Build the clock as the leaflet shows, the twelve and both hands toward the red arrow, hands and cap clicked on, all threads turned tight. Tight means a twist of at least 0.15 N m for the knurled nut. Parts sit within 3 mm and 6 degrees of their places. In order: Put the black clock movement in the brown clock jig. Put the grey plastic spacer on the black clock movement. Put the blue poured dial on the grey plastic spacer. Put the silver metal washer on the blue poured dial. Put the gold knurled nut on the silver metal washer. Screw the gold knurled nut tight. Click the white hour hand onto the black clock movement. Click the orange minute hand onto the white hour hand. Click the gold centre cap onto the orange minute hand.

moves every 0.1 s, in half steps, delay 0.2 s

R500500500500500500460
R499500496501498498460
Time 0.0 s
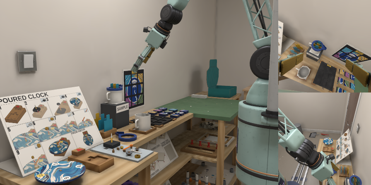C508 R500517621450578537531476592176e600354553

R500500489501494498460
R498500471498490495500
R493500449494488494460
R488502421489484490460
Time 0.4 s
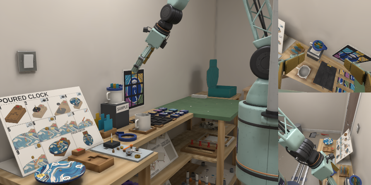C508 R500517618450579535527475593152e601354552

R485508401484482486460
R480514391483474481460
R475516387489464477471
R474516401498452476500
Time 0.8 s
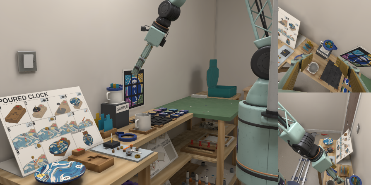C508 R498519600455586522512481597094e601353548

R481516423507442475500
R484514443513436477500
R487514453516434478500
R490514462519434482500
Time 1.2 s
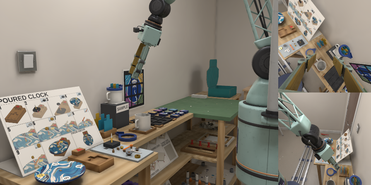C508 R494523583465593512470476592079e595355545

R491514467521434482500
R492512469521436482500
R491514471521436482500
R491514471521436482500
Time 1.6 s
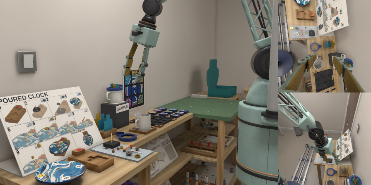C508 R492526576472595512427471562079e590356543

R491514473521436482500
R491514473522438480500
R492514474524438481500
R492514474524438481500
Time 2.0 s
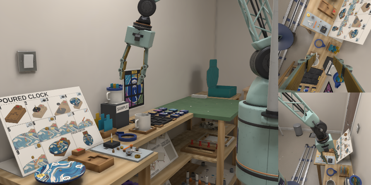C508 R490529570479596517404476515079e583358540

R492516474522438480500
R490516475523438478500
R490514475525438479500
R490514475525438479500
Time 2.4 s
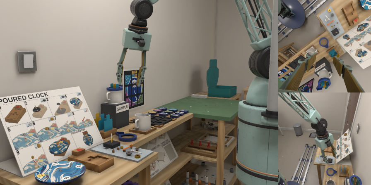C508 R488532563484595527409496460079e577360535

R492516476525440479500
R490516475525440477500
R490516475525440477500
R489518477524440475500
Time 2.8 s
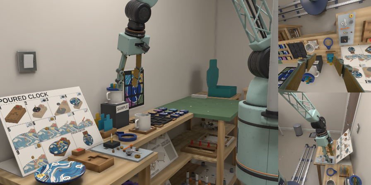C508 R487535559485592536433517428079e570363528

R491516478526440475500
R492518476526440475500
R490518475526442475500
R491516478526442475500
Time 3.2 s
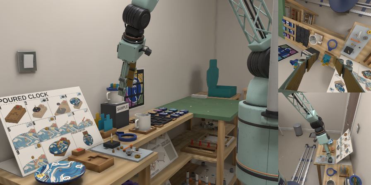C508 R484539553482587547483544412079e563367521

R489518477528442476500
R491516478529442474500
R489518477529442474500
R489518477529442474500
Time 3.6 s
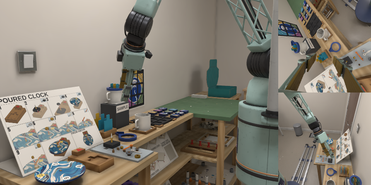C508 R482543548476580555530560426079e557371513

R489520477529444474500
R489520477531444473500
R489520477531442473500
R489520477531444473500
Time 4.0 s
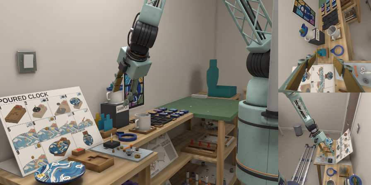C508 R480547543467573560568563462079e551376505

R489520477531444473500
R487522476531444473500
R487520476530444475500
R487522476530444475500
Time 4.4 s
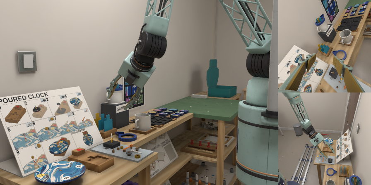C508 R477552538455566560586549510079e545381498

R489522477532444476500
R489524477532444476500
R485526476532444476500
R487524476532446477500
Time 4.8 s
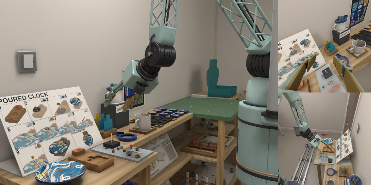C508 R474557533443562555580524555079e539387493

R489522479526452480500
R493516485520464486500
R495510490512476491500
R496506494505486498500
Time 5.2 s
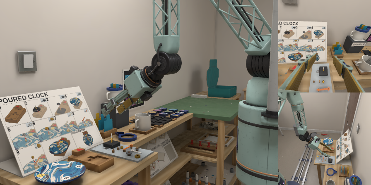C508 R472561529436560547560501580079e534392491

hold
hold
hold
hold
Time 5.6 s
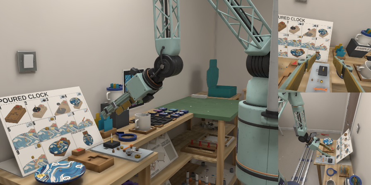C508 R472561528434560545557500582079e533393492

R500512500e502510501
R501528498e502526501
R498544499e498542499
R500548500e494548498
R500550500e494550498
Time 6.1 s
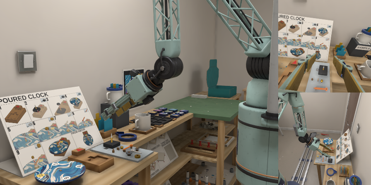C508 R472567528434560545557501582079e533398492

R500544500e500542500
R500530500e509530503
hold
hold
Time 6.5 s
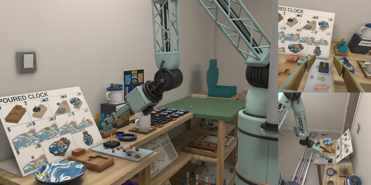C508 R472576528434560545557501582079e532408492

hold
R500502500501500498500
R500502500
R500504500
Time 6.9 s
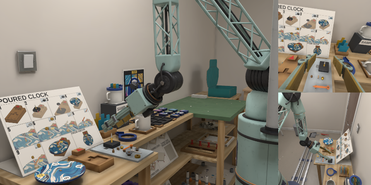C508 R472576528434560545557500582079e533407492

R499512504
R498522506
R495536509
R494546511
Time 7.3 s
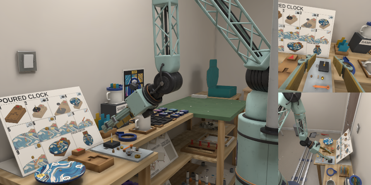C508 R472579529434560545557500582079e531410492

R497542509
R501532504
R502524501
R500524500
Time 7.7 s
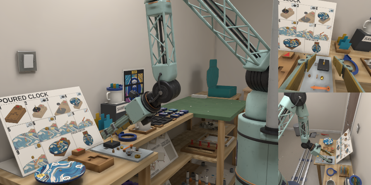C508 R471587531434560545557500582079e523418491

R500524500
R500522500
R500516500
R500510500
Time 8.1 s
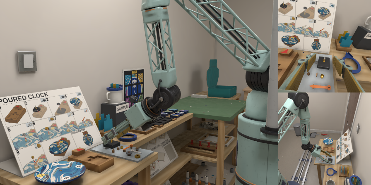C508 R471592531434560545557500582079e518423490

hold
hold
R500500500500502500464
R500500500
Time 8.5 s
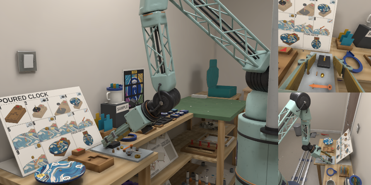C508 R471593531434560545557500582079e517425489

hold
hold
hold
hold
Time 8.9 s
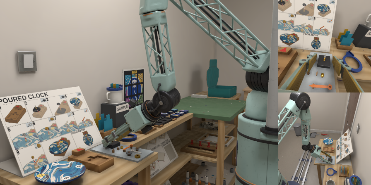C508 R471593531435560546557500582055e517425489

hold
hold
R500492500
R500480500
R499464496500506500500
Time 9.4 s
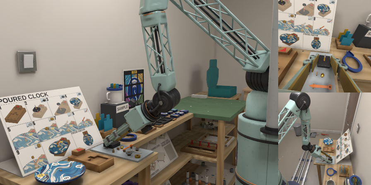C508 R471593531435560546557500582055e518424489

R497454490500516500500
R495458479503526499500
R493468468503534499500
R490482458504538501500
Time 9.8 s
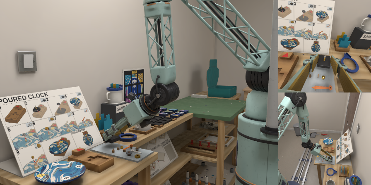C508 R470585529439560552565500576055e526416487

R489488454504540501500
R489494449504540501500
R489496447504542501500
R488500445503544503500
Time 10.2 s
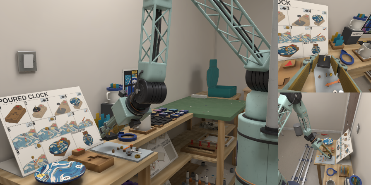C508 R468581519457559568584499554055e530417474

R486502444503546503500
R487504442503544503500
R486504444503544503500
R486502444505546504500
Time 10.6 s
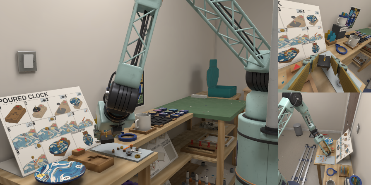C508 R466582505485557581598500519055e526427465

R486502444503546503500
R486504444503546503500
R486504444505546504500
R486506446505546504500
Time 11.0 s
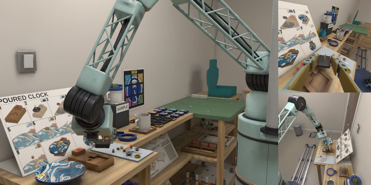C508 R463582494509556582599501488055e518441460

R487508448505544504500
R489514460505540504500
R492520469503534503500
R497518486503524503500
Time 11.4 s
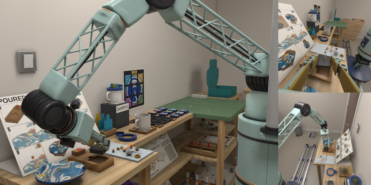C508 R461584481536555576589505454055e509457459

R499512497503514503500
R499506504502506501500
hold
hold
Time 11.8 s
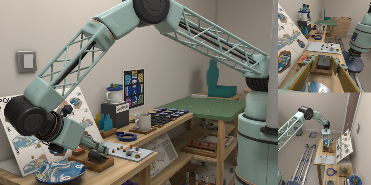C508 R460586480542554572584506446055e505464460

hold
hold
R500504500
R498508499
R498508499
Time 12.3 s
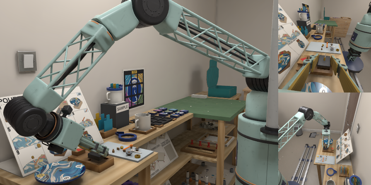C508 R460587480542554573584506446055e505464460

R498506499499500502500
R501504498
R501504496
R501504496
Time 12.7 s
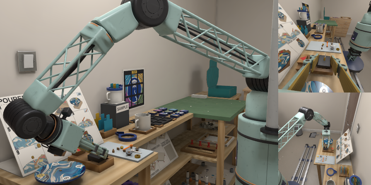C508 R460588480542555572584507446055e505465460

R501506498
R499506502494500498500
R499506504490500498500
R499506504486500497500
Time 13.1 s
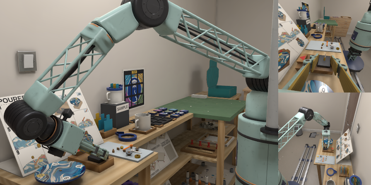C508 R460590480542556571584505446055e504466460

R499506504486500497500
hold
hold
hold
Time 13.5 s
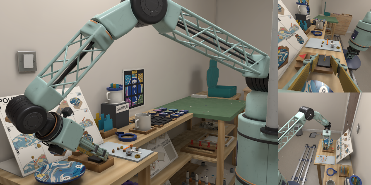C508 R460590481543560567584500446055e504463463

hold
R500500500500500500513
hold
hold
hold
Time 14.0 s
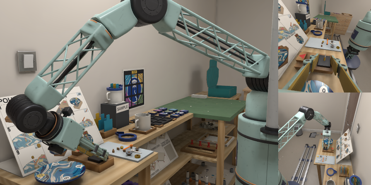C508 R460590481543560567584500446063e504463463

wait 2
R500490500
R500474500
R500448500499498502500
R503428503503494503474
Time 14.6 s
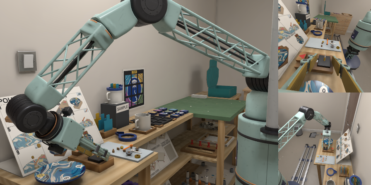C508 R460588481543560567584500446068e505461463

R516430510510480508500
R527450518517466511500
R541472528522452510500
R547492534523444506500
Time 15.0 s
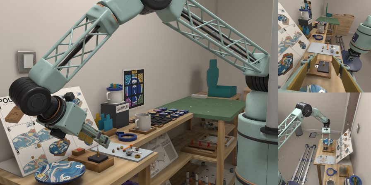C508 R463575483530558576590507458048e514446461

R552504534520440503500
R553510534517440500500
R555512537511440493500
R557518538504440489500
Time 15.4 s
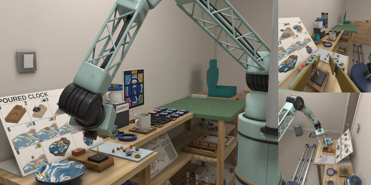C508 R473575491493546588599514501042e529434451

R558526540495442483500
R557534538488446481500
R550544533483454477500
R539550523481464476500
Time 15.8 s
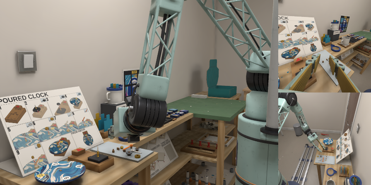C508 R484579498463547580592506539042e539424450

R523540513483480481500
R511524506488492487500
R504512501
hold
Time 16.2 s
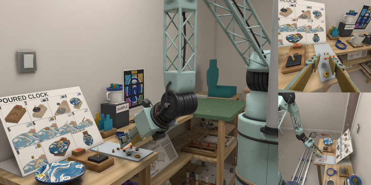C508 R491588503452560564580500560042e540420455

R500500500
R500498500498500499500
hold
hold
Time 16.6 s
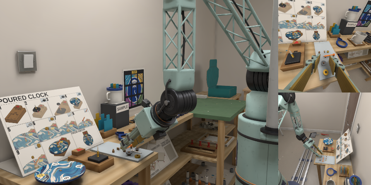C508 R491589503453562562580500560042e540419456

R500504500
R500510500
R498516499
R500520500
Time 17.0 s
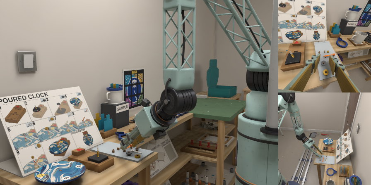C508 R491589503453562562580500560042e539419456

R500520500
R500514500500500500500
hold
hold
